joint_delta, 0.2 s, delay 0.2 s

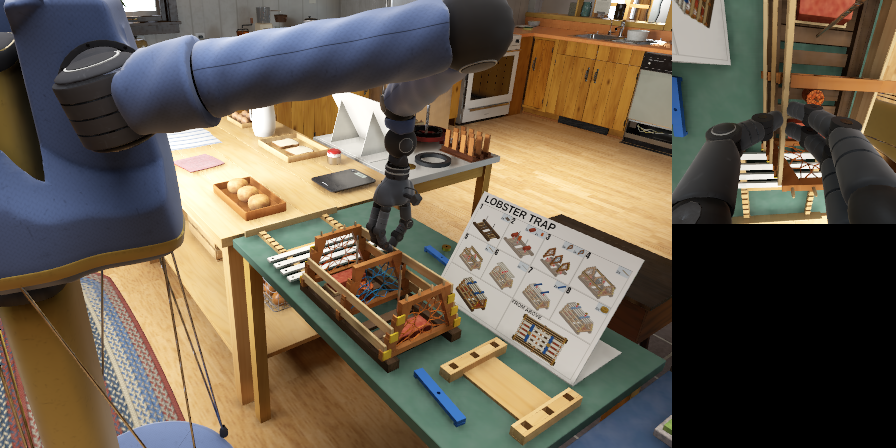R joints 106 26 -122 111 -65 7 -18, 678 -117 938, -7 -4 -100, -98 -18 8, 1, tips 0 -12 176, 15 12 177, -15 12 178. Torso joints 774. Camera 96 -1127 1575, 35 82 -45, 92 -39 1

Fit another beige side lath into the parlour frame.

R497504494500516496496499t500522488i500483492m500482492
